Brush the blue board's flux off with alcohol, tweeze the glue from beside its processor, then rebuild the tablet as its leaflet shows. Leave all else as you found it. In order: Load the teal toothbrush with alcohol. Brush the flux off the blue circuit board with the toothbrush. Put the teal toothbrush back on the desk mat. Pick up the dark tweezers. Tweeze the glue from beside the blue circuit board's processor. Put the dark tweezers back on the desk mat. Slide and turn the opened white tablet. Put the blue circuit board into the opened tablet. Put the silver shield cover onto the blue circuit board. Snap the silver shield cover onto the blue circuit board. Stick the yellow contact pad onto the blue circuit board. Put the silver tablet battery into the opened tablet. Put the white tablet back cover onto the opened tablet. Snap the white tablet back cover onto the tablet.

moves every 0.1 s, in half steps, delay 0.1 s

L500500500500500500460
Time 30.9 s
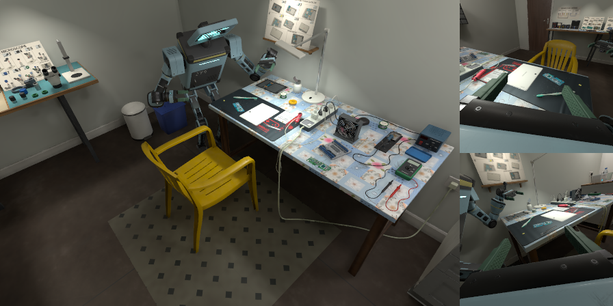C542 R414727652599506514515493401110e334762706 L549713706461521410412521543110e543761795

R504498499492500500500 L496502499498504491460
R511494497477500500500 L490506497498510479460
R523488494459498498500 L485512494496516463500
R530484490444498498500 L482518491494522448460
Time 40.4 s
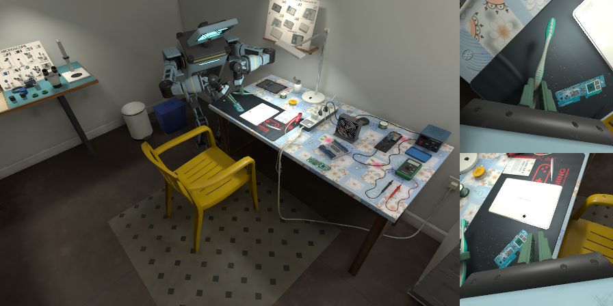C542 R495739637562576480470499405009e384705640 L510748688520598495475500403012e562697734

hold
hold
B500499502
B500494507
B501488515
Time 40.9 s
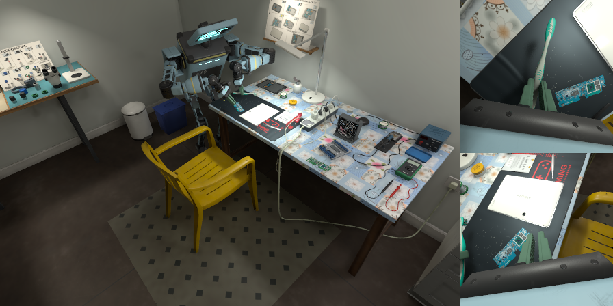C542 R495740638562576481471500404009e384706640 L510748688520598495475500403012e562697734

B501482523
B502477530
B502472536
B502469541
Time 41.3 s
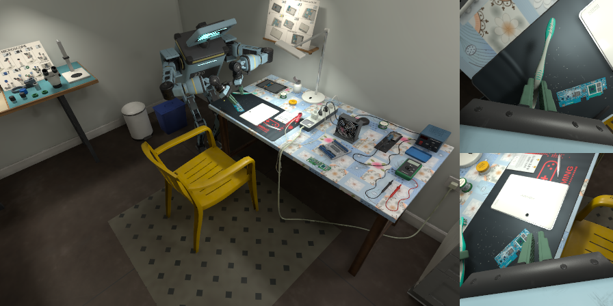C542 R498740639563576485477500403009e387706633 L509748689521598496482500402012e558697739

B503467544
B503465545
B503465545
B503467544
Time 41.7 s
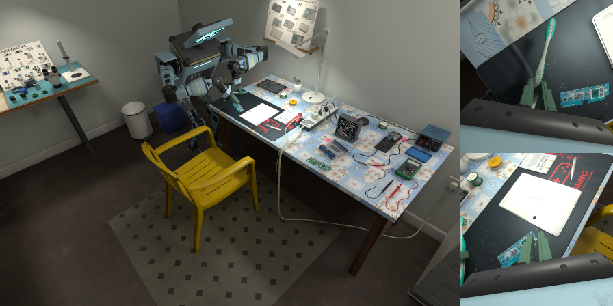C542 R502740641564576493490500401009e393706621 L507748693521598499494500400012e549697749

B503469542
L502500501 B502472537
B502476532
B501481525
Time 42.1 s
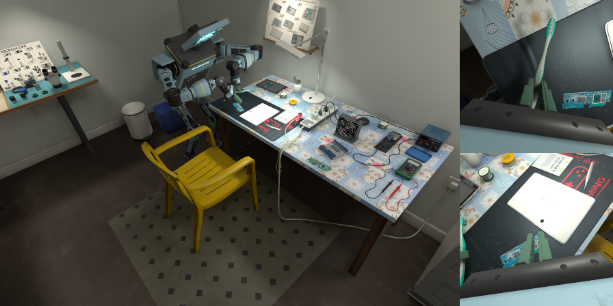C542 R506740644565576501502500400009e401706611 L504748696521598502507500400012e539697757

B501486518
B500492510
hold
R499500502
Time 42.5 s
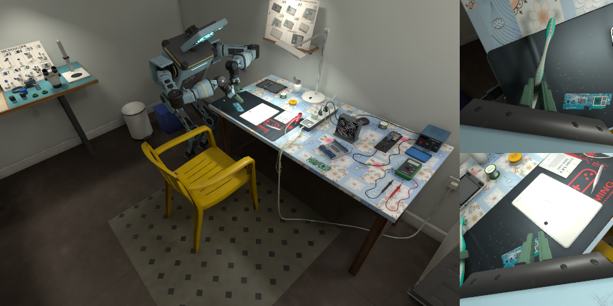C542 R508740645564576505508500400009e404706606 L503748697521598503513500401012e535697760

hold
hold
hold
R500518500 L516496511502504501500
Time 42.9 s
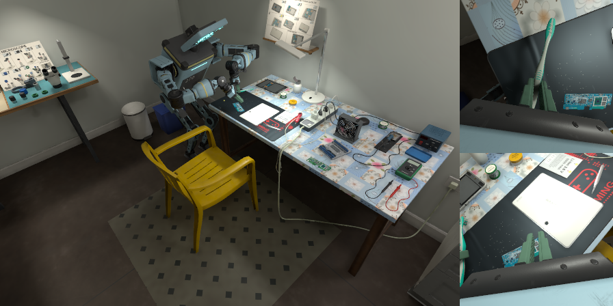C542 R508740645564576505508500400009e404706606 L503748697521598503513500401012e535697760

R500538500 L534490525504508501500
R501546498 L557482542506514500500
R501540498 L578474554508520500500
R501522498 L595470561510524501500
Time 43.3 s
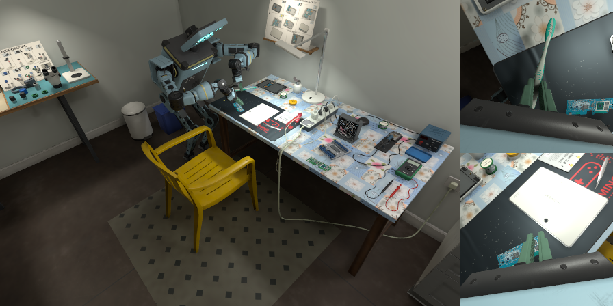C542 R508747645564576505508500400009e404709606 L510746702521598504507503400012e536696767

R500508500 L604470564511526499500
L608468559511528499500e495482576
L612468552513528500500e493478560
L617468542513528500500
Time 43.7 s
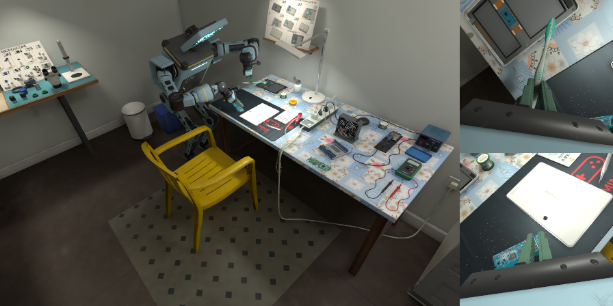C542 R508750645564576505508500400009e404711606 L532739715522597507487510401012e536693786

L620468533512528501500
L621468521512528501500
L624468509513528500500
L621470500511526499500
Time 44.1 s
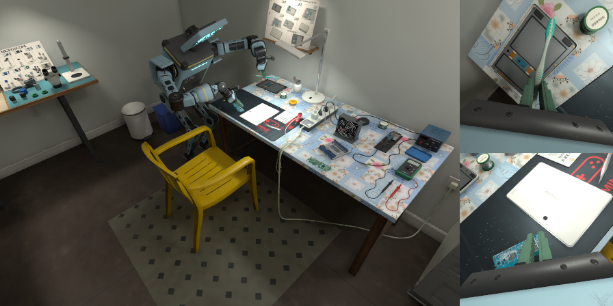C542 R508750645564576505508500400009e404711606 L558732723522597512467519407012e535690792

L614476494509522498500e506482452
Re502498501 L598486487507516498500e503484447
L579494479505510497500
L557498475
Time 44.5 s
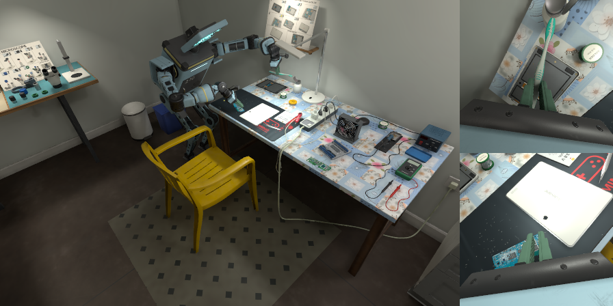C542 R508750645564577505508500400009e404711606 L582727722524596515453525415012e536687782

L540506478
L521504485
hold
hold
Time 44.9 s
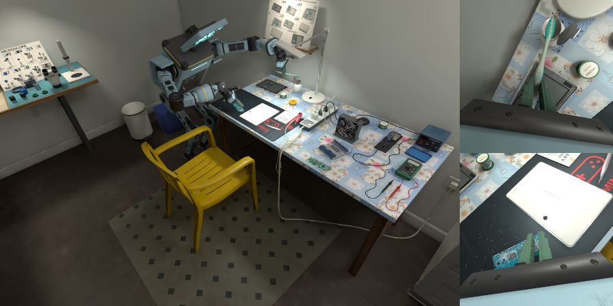C542 R508750645564576505508500400009e404710606 L592727718525596515452526416012e536687773

L499500498
L501504498
L505516497
L509526496
